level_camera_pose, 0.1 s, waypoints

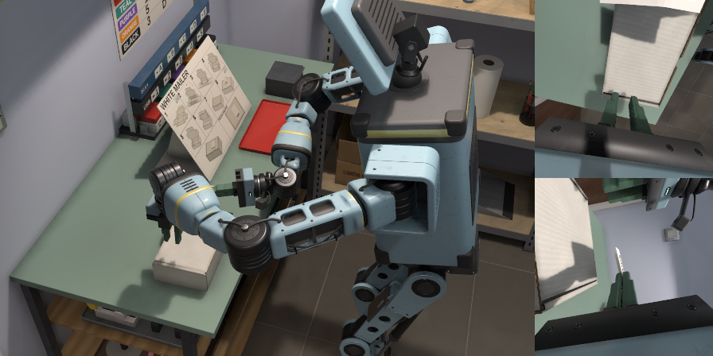R -149 1289 1331, -99 6 -11, -5 -100 -9, 0. L -238 1299 1170, -3 100 0, 96 3 -27, 20. Base. Camera 1447, 0 68 73, 100 -1 0
R463822583401506489495400491000 L440825542497600500596503473020 B500500500

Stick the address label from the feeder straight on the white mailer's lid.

R463824572404527494473404504000 L440825542497600500596503474020
